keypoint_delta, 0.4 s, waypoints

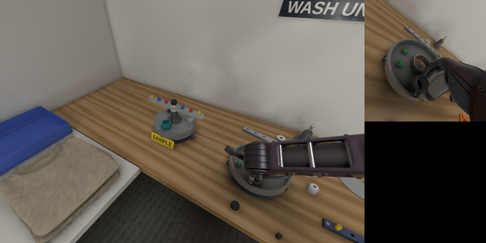R 236 465 296, 0 100 0, 78 0 62, 40, tips 13 12 105, 20 65 105, 5 65 105, -8 35 47, -19 35 43. Base. Camera 541, 0 63 78, 100 0 0

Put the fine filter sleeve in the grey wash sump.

R501494499496499497504499505t500497500i500504500m500504500r500499505l500499504 B500500500
